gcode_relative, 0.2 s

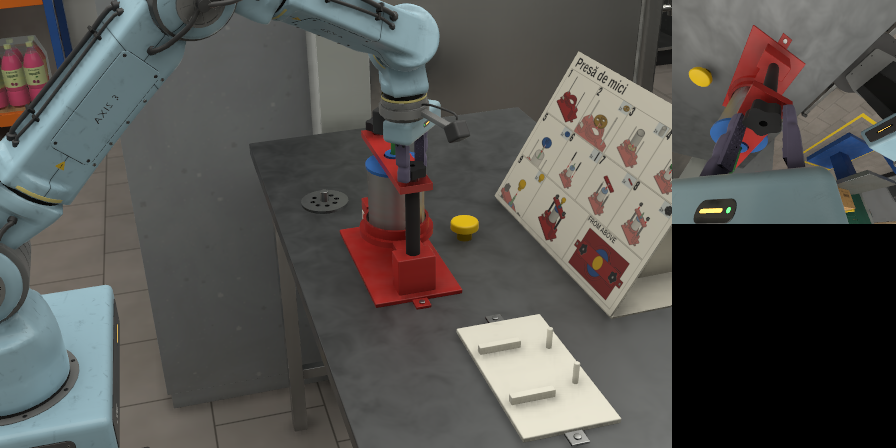R 625 139 207, 0 -1 -100, -69 -73 0, 44. Base. Camera 309 -951 736, 17 87 -47, 97 -22 -5

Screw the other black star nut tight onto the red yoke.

G91 G1 X2.2 Y0.6 Z0.1 A0.2 B0.1 C3.3 S5.3
